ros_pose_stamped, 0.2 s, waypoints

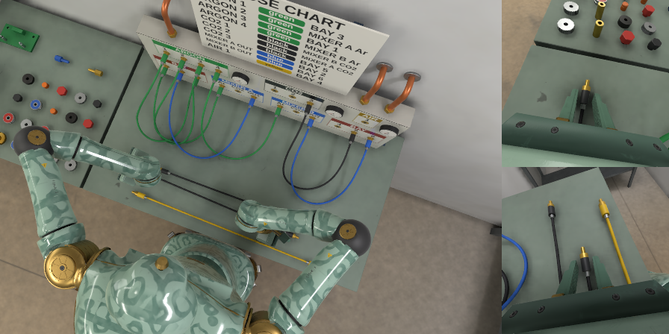R 339 -246 836, -3 -64 -77, -100 4 0, 28. L 365 345 836, 3 64 -77, 100 -4 0, 28. Base. Camera 314 -122 2072, 15 5 -99, 35 -94 0
right_pose: {position: {x: 0.3388, y: -0.2459, z: 0.8356}, orientation: {x: 0.650, y: -0.680, z: 0.235, w: 0.244}}
right_gripper: {position: 0.0275}
left_pose: {position: {x: 0.3645, y: 0.3452, z: 0.8356}, orientation: {x: -0.678, y: -0.651, z: -0.247, w: 0.237}}
left_gripper: {position: 0.0275}
base: {forward: 0.0000, left: 0.0000, turn_left: 0.000}

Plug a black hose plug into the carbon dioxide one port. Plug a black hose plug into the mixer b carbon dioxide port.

right_pose: {position: {x: 0.3392, y: -0.2458, z: 0.8352}, orientation: {x: 0.650, y: -0.680, z: 0.235, w: 0.245}}
right_gripper: {position: 0.0000}
left_pose: {position: {x: 0.3641, y: 0.3450, z: 0.8342}, orientation: {x: -0.680, y: -0.650, z: -0.243, w: 0.238}}
left_gripper: {position: 0.0000}
base: {forward: -0.0001, left: 0.0000, turn_left: 0.000}
